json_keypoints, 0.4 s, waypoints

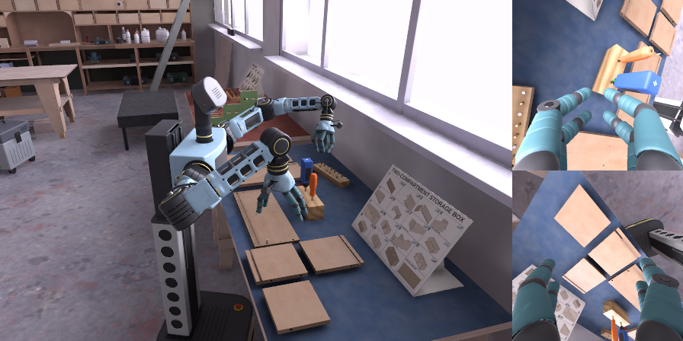R 382 -362 1154, 9 6 -99, -94 35 -7, 112, tips 19 -66 131, 19 66 131, -19 66 131, -19 -66 131. L 517 308 1080, -7 -47 -88, -67 -63 39, 16, tips 18 16 131, 19 -16 131, -19 -16 131, -19 16 131. Base. Camera 446 -1306 1735, -13 89 -43, 99 14 -1
{"right": {"points": [370.5, -368.8, 1273.7, 443.3, -384.4, 1158.7, 320.0, -338.9, 1150.0], "thumb": [18.6, -66.0, 131.1], "index": [18.6, 65.9, 131.1], "middle": [-18.6, 65.9, 131.1], "ring": [-18.6, -65.9, 131.1]}, "left": {"points": [524.9, 364.9, 1185.4, 504.7, 296.9, 1087.1, 528.6, 319.3, 1073.1], "thumb": [18.5, 15.9, 131.4], "index": [18.6, -15.8, 131.4], "middle": [-18.6, -16.3, 130.8], "ring": [-18.6, 16.1, 131.3]}, "base": [0.0, 0.0, 0.000]}

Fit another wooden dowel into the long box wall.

{"right": {"points": [370.5, -368.6, 1273.6, 443.2, -384.2, 1158.7, 319.9, -338.8, 1150.0], "thumb": [18.6, -65.8, 131.2], "index": [18.6, 65.7, 131.2], "middle": [-18.6, 65.7, 131.2], "ring": [-18.6, -65.7, 131.2]}, "left": {"points": [545.4, 472.1, 1117.1, 547.8, 451.0, 997.7, 566.5, 481.2, 998.0], "index": [18.6, -15.9, 131.3], "middle": [-18.6, -15.6, 131.0], "ring": [-18.6, 16.2, 131.2]}, "base": [-0.1, 0.1, 0.000]}
